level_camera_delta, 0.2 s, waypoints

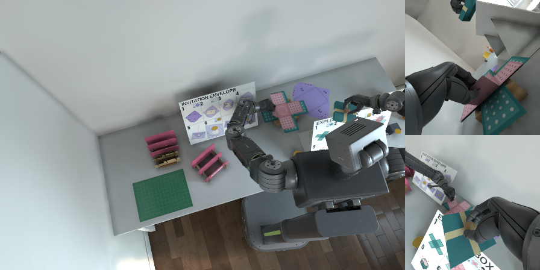R 616 1211 580, -35 91 -21, -52 0 86, 15, tips 12 24 104, 20 51 105, 4 53 104, -8 36 47, -19 35 43. L 320 1448 707, 53 83 19, -83 56 -10, 0, tips 12 -33 103, 20 -42 104, 5 -40 104, -9 -36 47, -18 -36 42. Base. Camera 1556, -5 93 36, 100 5 0

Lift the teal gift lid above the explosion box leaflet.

R500500500500500500485t502520493i498491497m500489495r500500500l500500500 L510496503501499497500t501472484i497508496m498517488r500500500l500500500 B500500500
